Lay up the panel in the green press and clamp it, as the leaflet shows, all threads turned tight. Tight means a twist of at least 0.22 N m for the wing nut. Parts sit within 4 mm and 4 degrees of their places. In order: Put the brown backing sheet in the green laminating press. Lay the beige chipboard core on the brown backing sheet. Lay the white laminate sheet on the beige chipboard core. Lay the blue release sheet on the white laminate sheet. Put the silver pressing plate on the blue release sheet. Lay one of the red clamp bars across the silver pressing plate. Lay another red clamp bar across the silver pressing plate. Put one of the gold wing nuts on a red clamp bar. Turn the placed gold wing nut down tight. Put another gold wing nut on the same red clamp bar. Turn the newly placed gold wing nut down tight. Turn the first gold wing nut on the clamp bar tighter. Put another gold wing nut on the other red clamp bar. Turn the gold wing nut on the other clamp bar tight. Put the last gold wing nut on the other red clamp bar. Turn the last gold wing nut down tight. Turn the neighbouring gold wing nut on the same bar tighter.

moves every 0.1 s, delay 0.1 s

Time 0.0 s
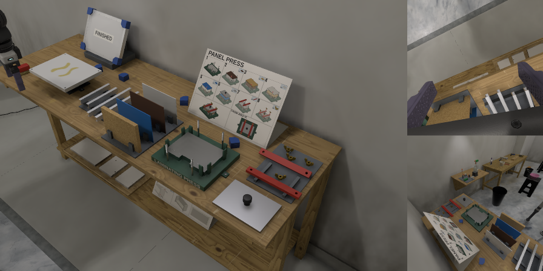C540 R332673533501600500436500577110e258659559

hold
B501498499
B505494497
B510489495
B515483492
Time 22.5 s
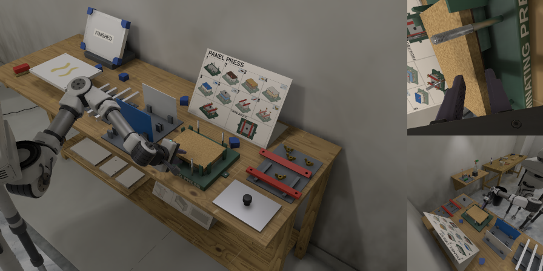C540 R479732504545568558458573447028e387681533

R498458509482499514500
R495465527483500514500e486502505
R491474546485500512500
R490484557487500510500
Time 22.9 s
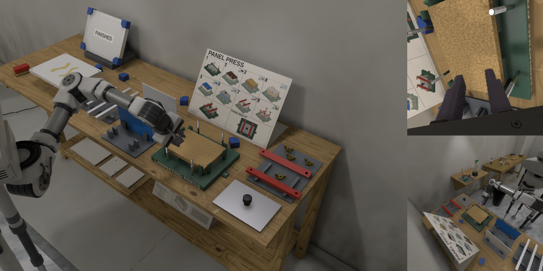C540 R477715512529588537445547431028e381680535

R489488562489500509500
R489490564490500509500
R489490564490500509500
R489491563491500508500
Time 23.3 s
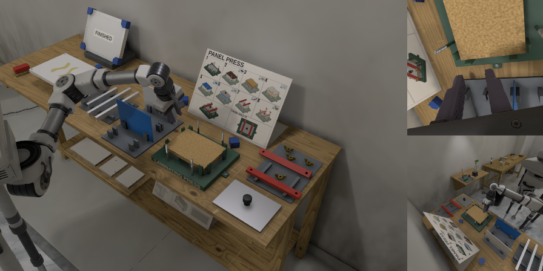C540 R471709543515597518440523424028e378682536

R489491563491500508500
R489490559491500508500
R491491553493500508500
R493493540495500506500
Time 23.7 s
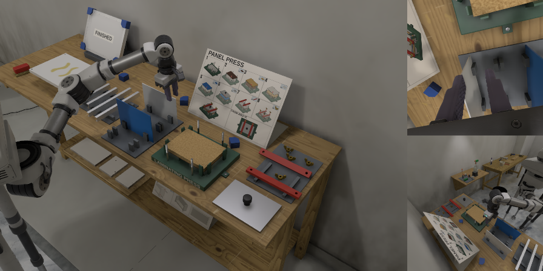C540 R467705566505600505438507422028e388681533

R496495526497500503500
R498497513500500502500
R499499504501500501500
hold
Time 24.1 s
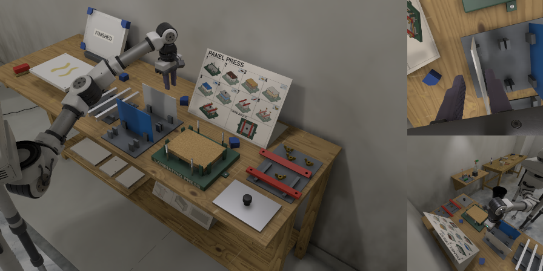C540 R465704575500600500437500422028e394680530

hold
R495505504
R487511510
R478517518
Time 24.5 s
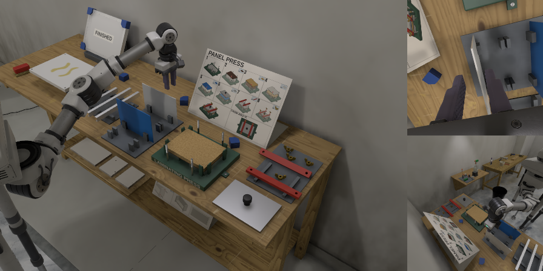C540 R463705576500600501437501422028e391681532

R473522522
R474525521499499501500
R480524516
R490520509500500500500
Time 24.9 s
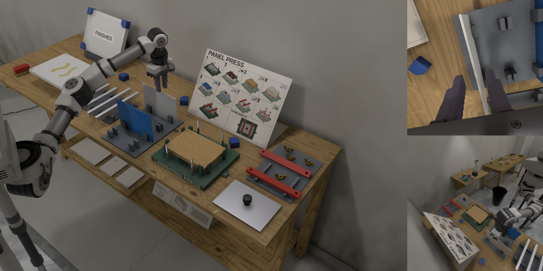C540 R452716586499600500438499421028e382686537

R496515503
R499508500
hold
hold
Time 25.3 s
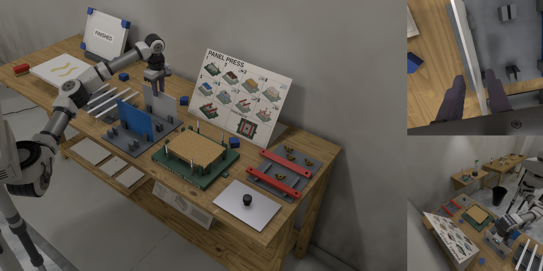C540 R450720587500600500438500421028e379689538

R501500500500500500472
hold
hold
hold
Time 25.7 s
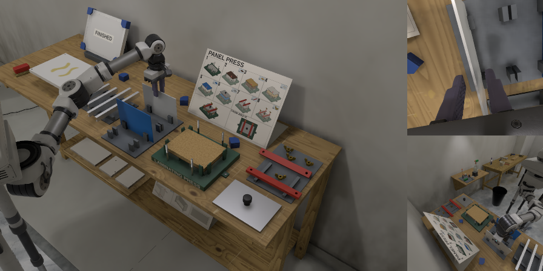C540 R451720587500600500438500422027e380689538

hold
hold
hold
hold
R500487500
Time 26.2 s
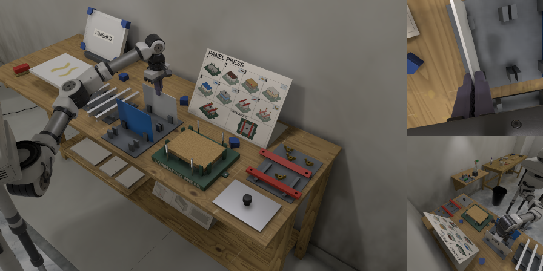C540 R451720587500600500438500422003e380688538

R500472500
R500457500
R500448500
R501444496502500499500
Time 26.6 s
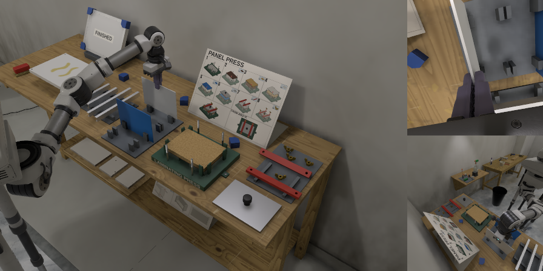C540 R451707587500600500438500422003e387680533

R503448491505500497500
R506463484508500494500
R508479477509500492500
R509486473510500491500e462499510
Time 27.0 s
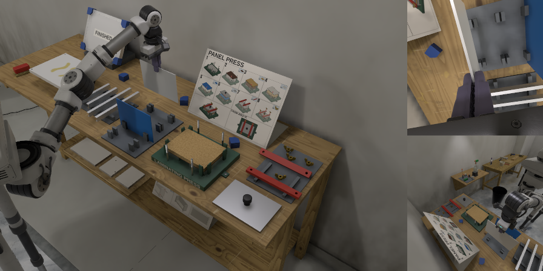C540 R453688581506599509438511422003e382671531

R511489467512500490500
R514493460515500488500
R515497454516500486500
R515502450515500486500
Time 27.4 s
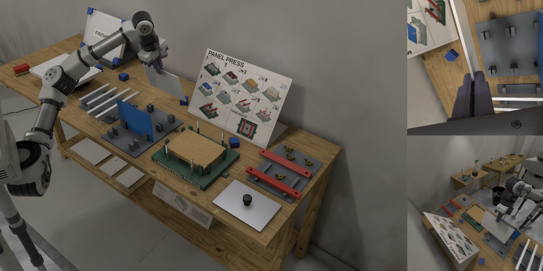C540 R459683563524591533444541428003e365671533

R515508448514501488500e484509505
R515511448513501489500e497515507
R516513450513500489500e502509504
R516514451513500489500
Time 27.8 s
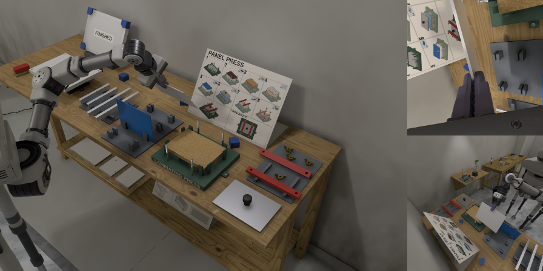C540 R465687544538579549451561438003e362675535

R516519453514501489500e514506502
R516526457515501488500e523515505
R517532462515501487500e526511502
R517536467515500488500e529504498
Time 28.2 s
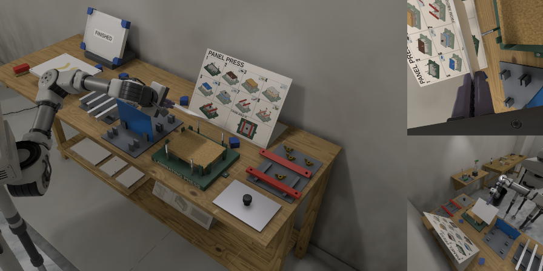C540 R472697524550558564464581454003e370678536

R516539472515500488500
R516542476515500488500
R515539480513501489500e541503490
R513530484511501491500e537502489
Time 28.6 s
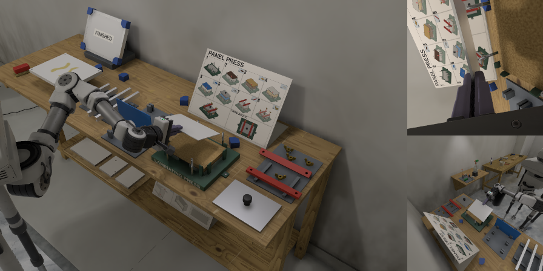C540 R480716512559529575482596477003e387680533

R508519490507500494500e526503492
R503508496503500497500
hold
hold
